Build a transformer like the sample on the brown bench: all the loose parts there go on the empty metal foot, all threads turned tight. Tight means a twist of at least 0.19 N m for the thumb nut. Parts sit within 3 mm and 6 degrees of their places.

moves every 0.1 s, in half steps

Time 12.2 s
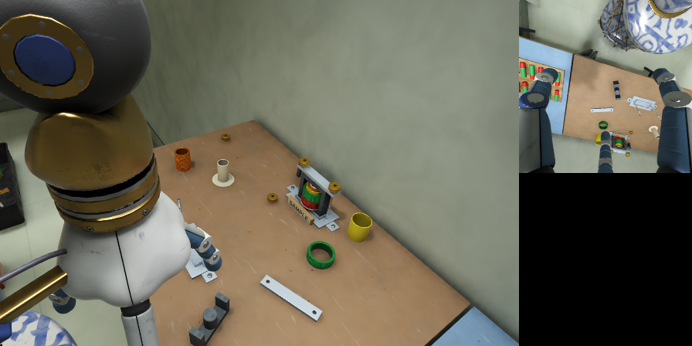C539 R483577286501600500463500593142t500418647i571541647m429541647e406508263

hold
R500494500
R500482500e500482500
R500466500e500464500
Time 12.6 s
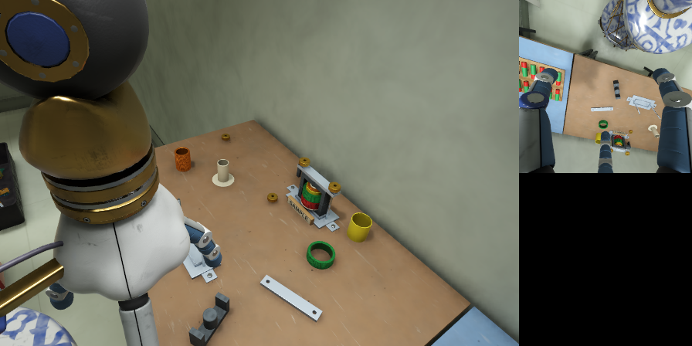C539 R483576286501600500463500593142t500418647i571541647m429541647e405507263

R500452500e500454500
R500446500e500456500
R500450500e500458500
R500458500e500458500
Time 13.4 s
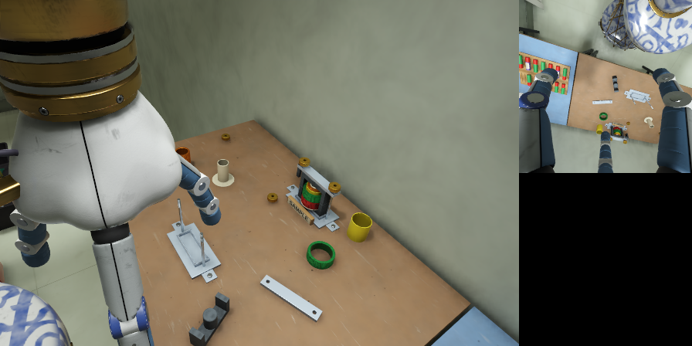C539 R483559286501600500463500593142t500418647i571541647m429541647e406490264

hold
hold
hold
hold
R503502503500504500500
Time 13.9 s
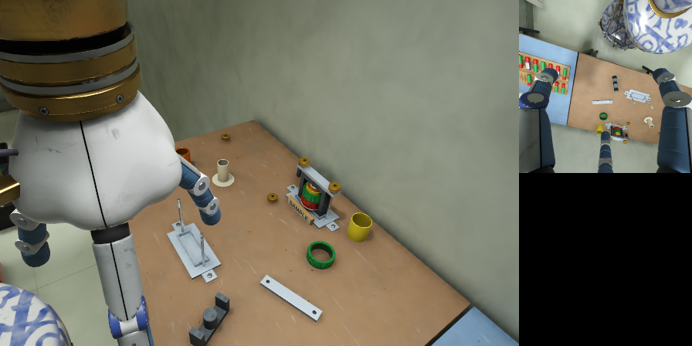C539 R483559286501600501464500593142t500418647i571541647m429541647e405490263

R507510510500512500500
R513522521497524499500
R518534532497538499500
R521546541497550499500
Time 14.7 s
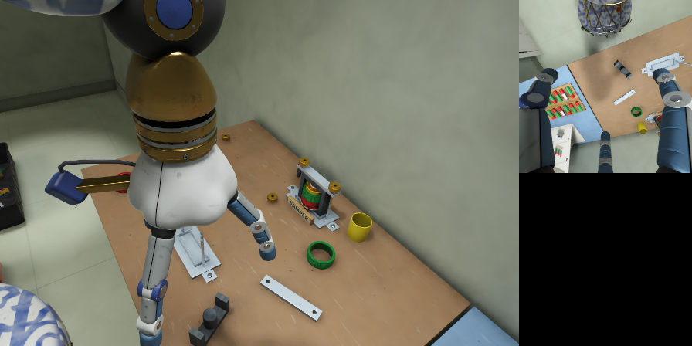C539 R491579303501600498534502594142t500418647i571541647m429541647e419490273

R512576557501572497500
R506572553503568497500
R500566546504564499500e539510523
R498558539504554501500e535510518
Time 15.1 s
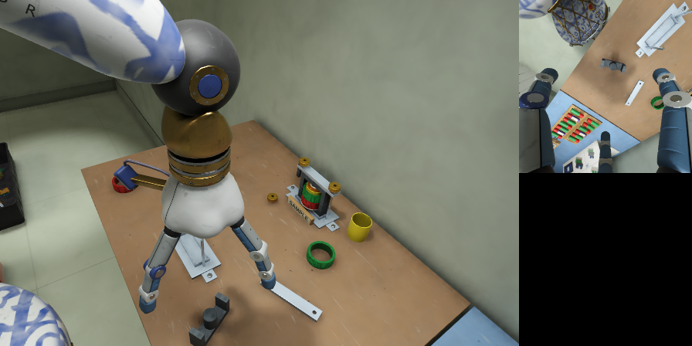C539 R492594314500600498574501567142t500418647i571541647m429541647e429492281

R497544530504542501500e528508514
R496530522504530499500e518506509
R497516511502516499500
hold
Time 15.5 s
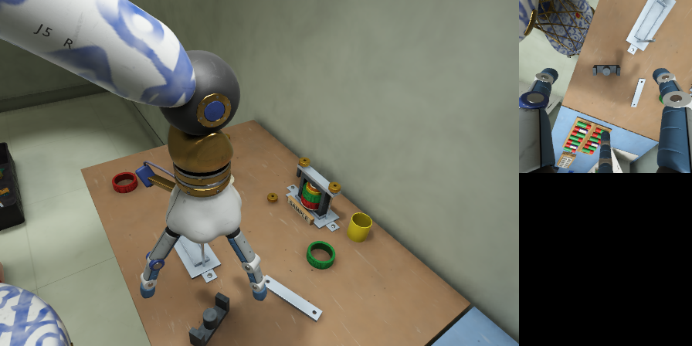C539 R492600318500600500585500552142t500418647i571541647m429541647e433494283

R500500500
hold
hold
R500492500t500504500i497498500m503498500
Rt500509500i492495500m508495500
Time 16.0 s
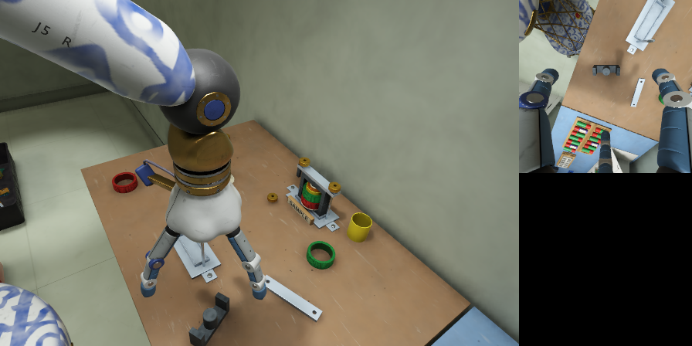C539 R492599318500600500585500552142t500421647i569540647m431540647e433494283

R500518500t500512500i490494500m510494500
R500550500500502500500t500510500i491495500m509495500
R502574499t500507500i491495500m509495500
R499580498t500506500i491495500m509495500
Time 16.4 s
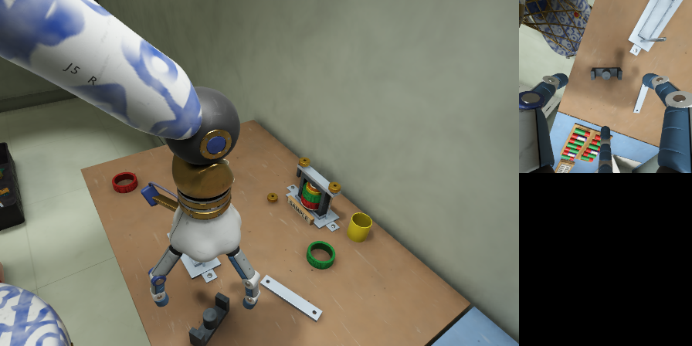C539 R492611318500600500586500551116t500433647i557533647m443533647e437495286

R499574498t500505500i491495500m509495500
R498564501t500506500i491495500m509495500
R500548500t500507500i491495500m509495500
R500536500t500508500i491495500m510495500
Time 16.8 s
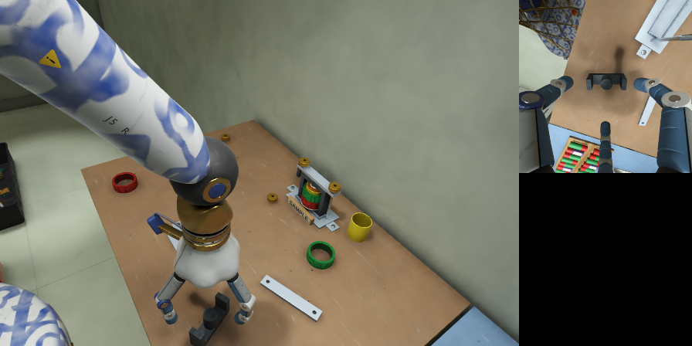C539 R492623318500600500586500551094t500441647i546527647m454527647e445500290

R499524498t500508500i490494500m510494500
R500518500t500508500i490494500m510494500
R500510500t500508500i490494500m510494500
R500504500t500508500i489494500m511494500
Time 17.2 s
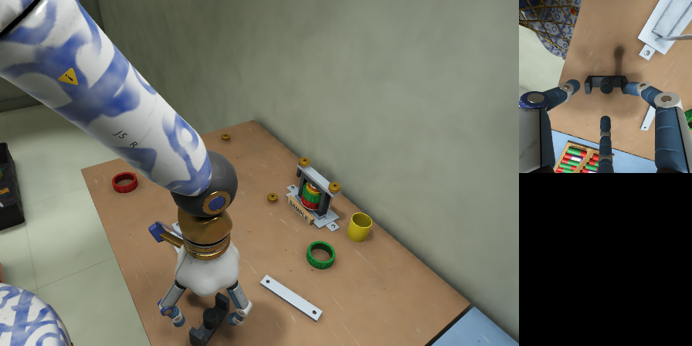C539 R492627318500600500586500551070t500451647i535520647m466520647e448501292

Rt500510500i489494500m511494500
R500500500t500512499i489493499m511493499
Rt500512499i489493499m511493499
Rt500513500i495497500m505497500
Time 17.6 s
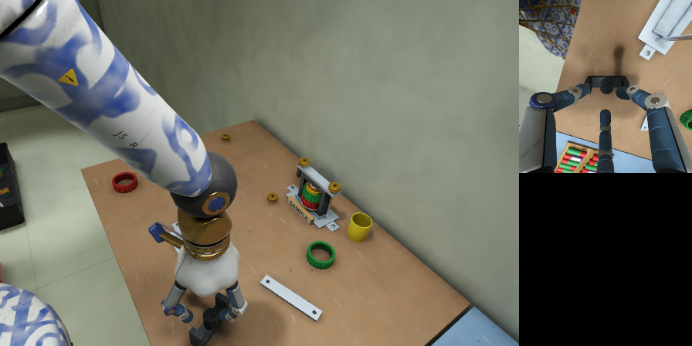C539 R492627318500600500586500551041t500465646i522512646m478512646e448501292

Rt500512500i496498500m504498500
Rt500511500i497499500m503499500
Rt500503499i493496498m507496498
Rt500510496i483490492m517490492
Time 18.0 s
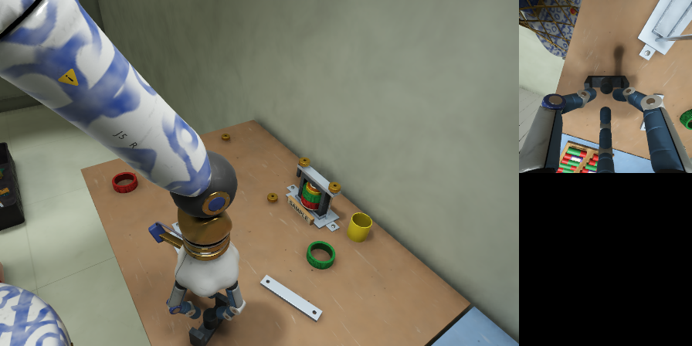C539 R492627318500600500586500551026t500476646i517510646m484510646e448501292

Rt500503500i500500501m500500501
R500502500t500507498i494497497m506497497
R499506503t500498502i508505504m491505504
R497514505
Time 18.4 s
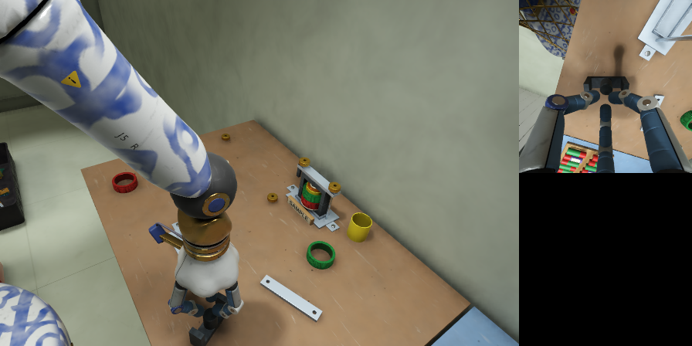C539 R492628318500600500586500551018t500481645i513508645m487508645e448502292

R499520504
R501528502t500499501
R500534500
R497532499
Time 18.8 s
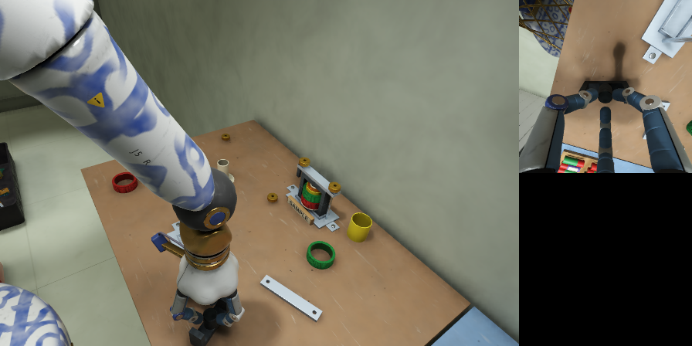C539 R492633318500600500586500551026t500479647i517510647m482510647e452504294

R500524500
R500514500
hold
Ri501502500
hold
Rt500501500m501499500
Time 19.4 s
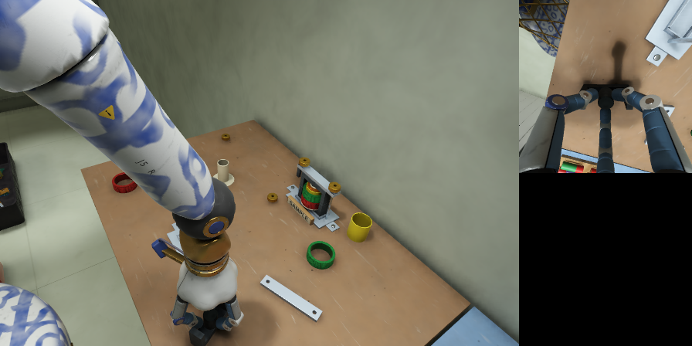C539 R492637318500600500586500552025t500479647i518509646m482510647e454506296

Rt500505500m505497500
Rt500505500
Rt500505500m505497500
Rt500505498i494497498m507496497
Rt500511494i484491492m515491491
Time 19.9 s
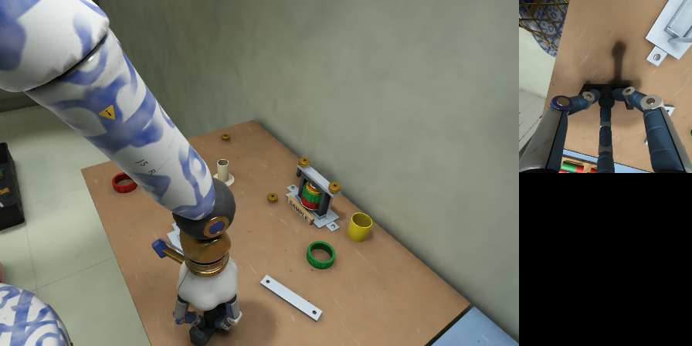C539 R492637318500600500586500551021t500483647i518510646m485509648e454506296

Rt500515492i480489489m519489487
Ri482490490
Rm519490488
Ri482490489
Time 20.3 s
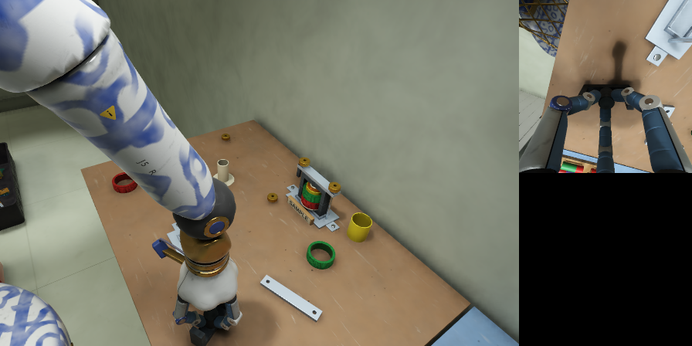C539 R492637318500600500586500551018t500484646i516509646m486508646e454506296

Rt500514492i481490489
Rt500515492m520489487
R500494500i480489488m521489487
R500486500
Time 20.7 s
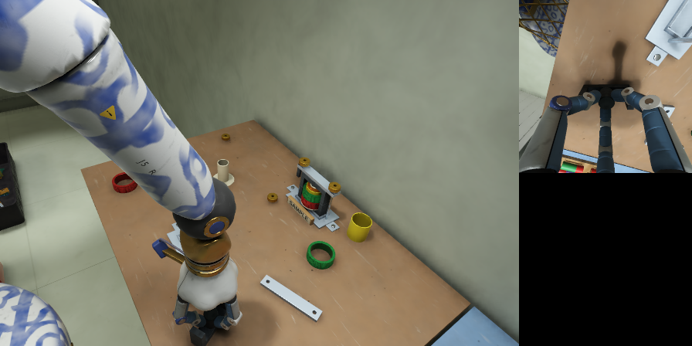C539 R492637318500600500586500551018t500484646i516508645m486508646e454506296

R499470503500494500500t500516491i479489487m521488486
R497454505500486500500m522488485
R496436514500478500500t500518490i476487485m524487484
R491422526500470500500t500519490i475486484m525486483
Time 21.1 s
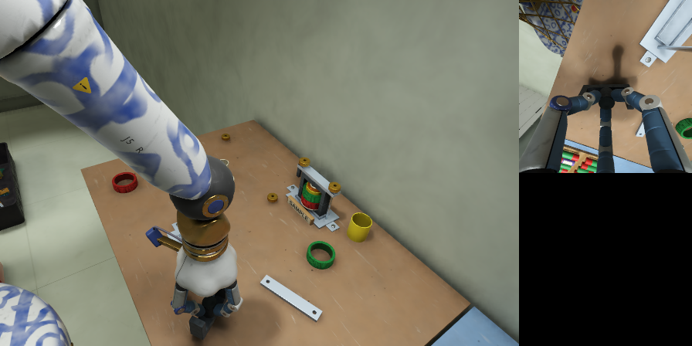C539 R491628320500600500581500559018t500484646i516508645m486508646e448502292

R485412540500464500500
R481408552500460500500
R479408561501458502500i475487484
R478410564501456502500
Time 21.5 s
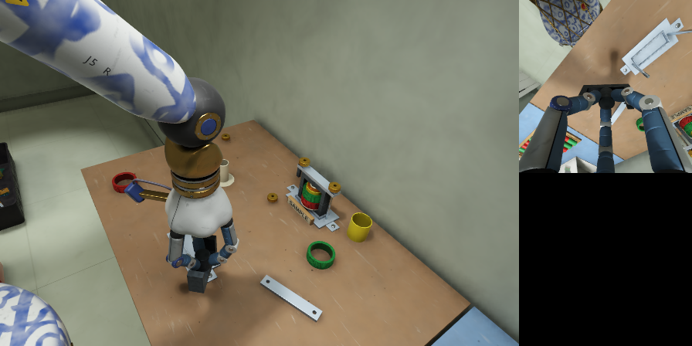C539 R487609330500600500560500580017t500485646i516508645m486508646e438496289

R477412566500456500500
R476414569500458500500
R472418572501458502500
R474426575501456502500
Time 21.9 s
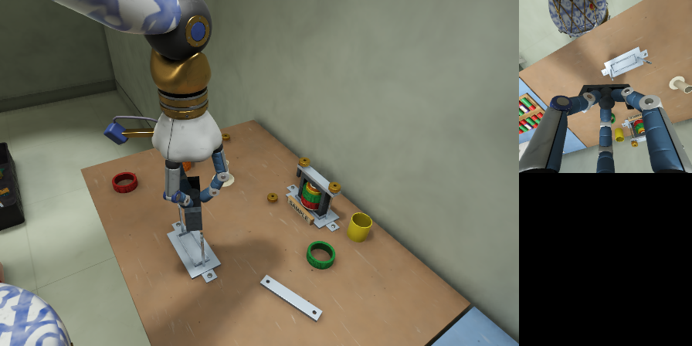C539 R482590345500600500532500595017t500485646i516508645m486509646e433495289

R474472571500456500500
R478534562500458500500
R486580542501462502500
R493602519503468501500
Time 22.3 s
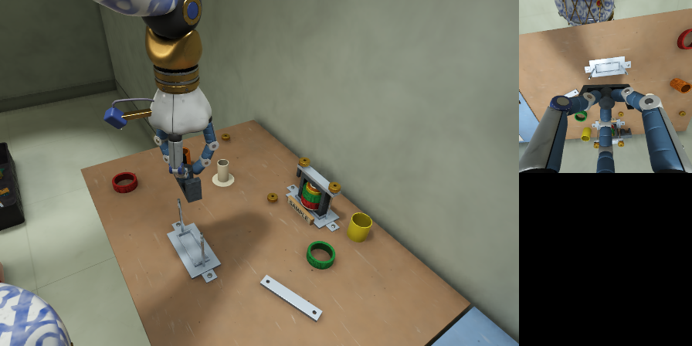C539 R477594358500600499502501600017t500485646i516508645m486509646e438498295

R497612503502480499500
R499612498
R499602498
R499586498
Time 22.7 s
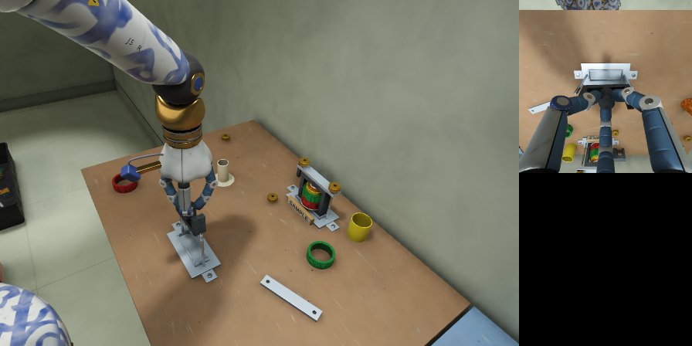C539 R477617359500600500492500600017t500485646i516508645m486509646e446505303

R499566496
R501552496
R499536498
R500522500
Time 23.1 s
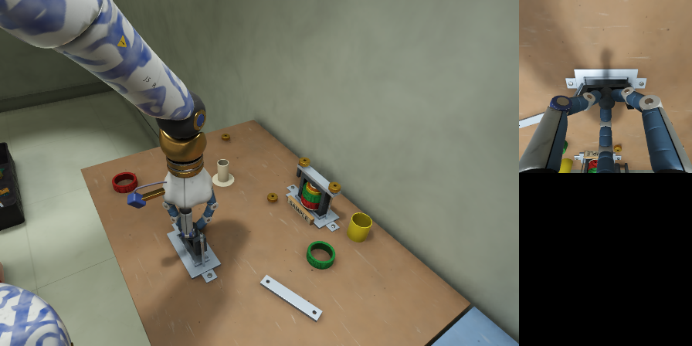C539 R477630358500600500493500600017t500485646i516508645m486509646e450509308

R500512500
R500506500
R500502500
R499500498
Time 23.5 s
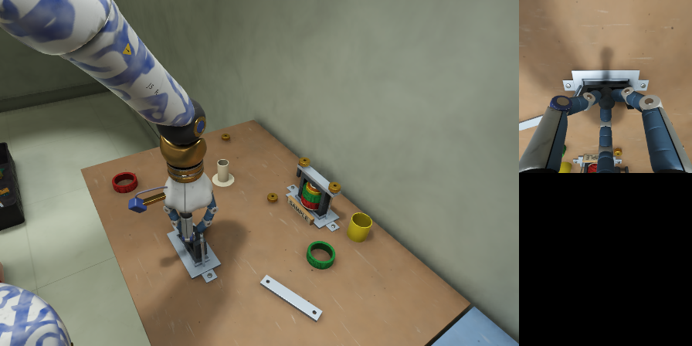C539 R477632358500600500493500600017t500485646i516508645m486509646e451510309

hold
Rt501518490i474487483m525486482
R500498500
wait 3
R499504498501502502500
R499508498503504501500
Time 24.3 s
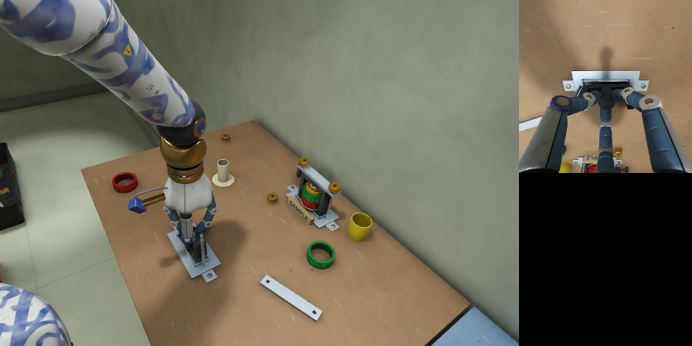C539 R477632358500600500494500600017t500485646i516508645m486509646e451511309

R499508498503504501500
R499508498
R499508498
R500508500
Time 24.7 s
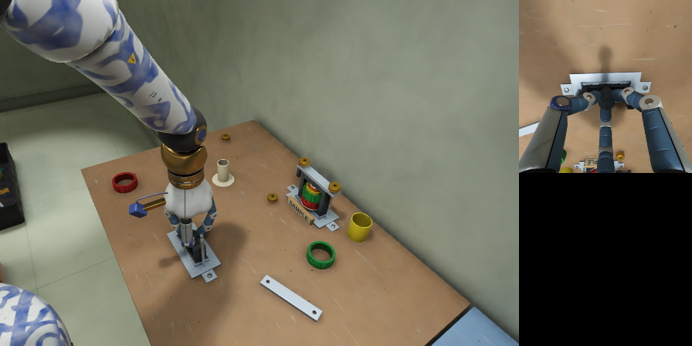C539 R477634358499600501495499600017t500485646i516508645m486509646e452512309

R500508500
R500506500
R500498500
hold
hold
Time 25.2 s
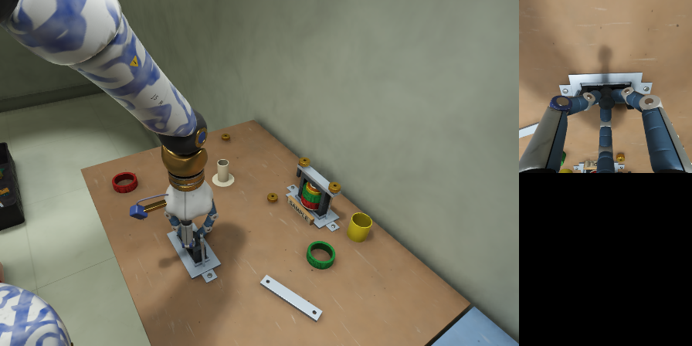C539 R477635358499600501495499600017t500484646i516508645m486509646e453512310

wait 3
Rt501517491i475488484m524487484
Rt500508496i487494494m512493494
Rt500499500i500500501m501500500
R499496498i501500500m499500500
Rt500499500i501501500m499501500
R500496500t500499499i501501499m499501499
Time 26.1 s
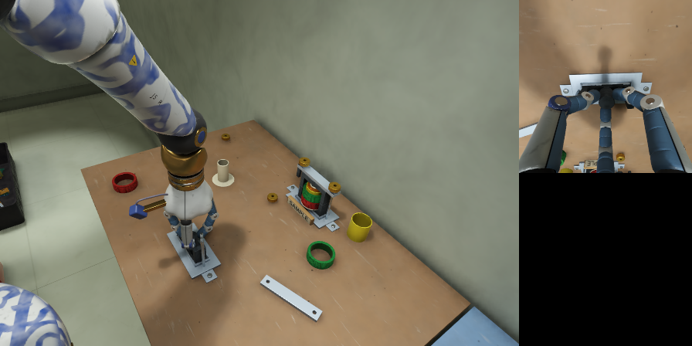C539 R477635358499600501495499600022t500482646i518510646m484510647e453512309

R500494500t500498499i502501499m499501499
R500486500t500498499m499501499
R500478500t500498500
R500462500t500498501i500500501m498501501
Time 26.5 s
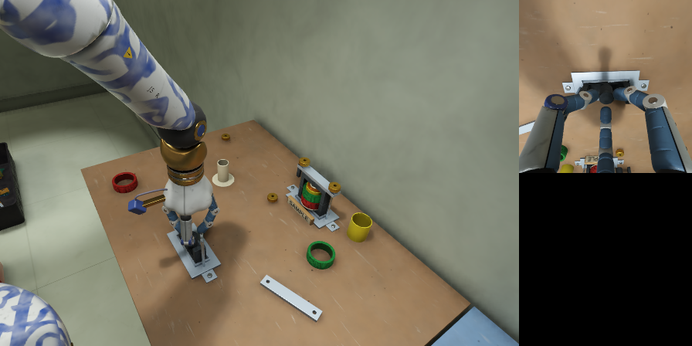C539 R477631358499600501495499600026t500480645i520510645m483511646e452510308

R501444504500498500500t500498501i499500501m498501501
R502422514497498499500t500498501i499501501m498501501
R504412526497498499500
R507432542i500501500m499500500
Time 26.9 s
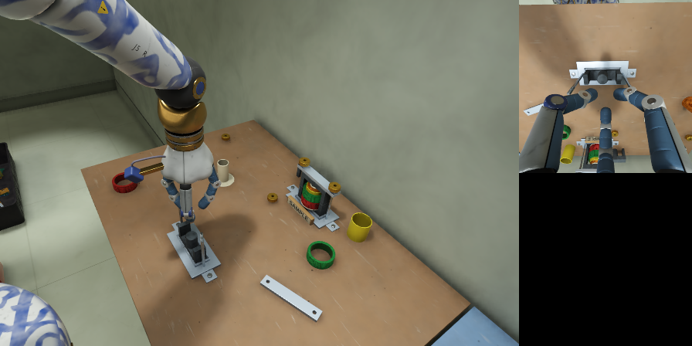C539 R478615362500600501494499600028t500478646i519511646m481511647e447505304

R510462551498498501500
R508486546498498501500
R506494532
R502496514
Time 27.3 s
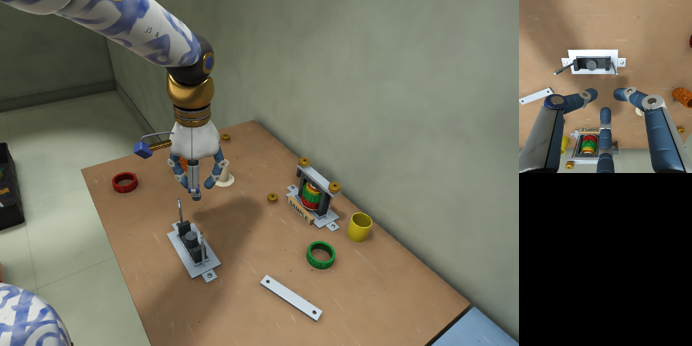C539 R479612370500600500493500600029t500478646i519511646m481511647e448508308

hold
R500500500
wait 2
B505500506
B514501515
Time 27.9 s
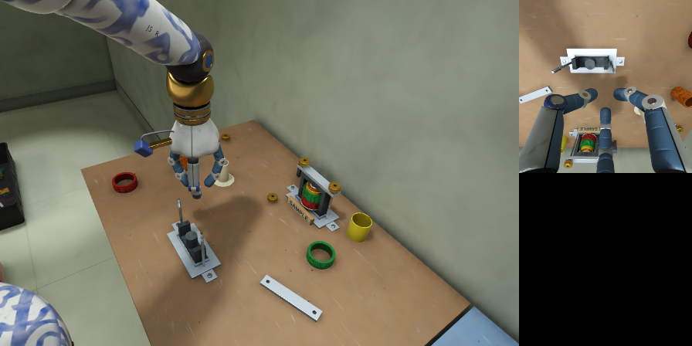C539 R479612371500600500492500600029t500478646i519511646m481511647e448508309

B524502525
B532503533
B536503539
B538503541
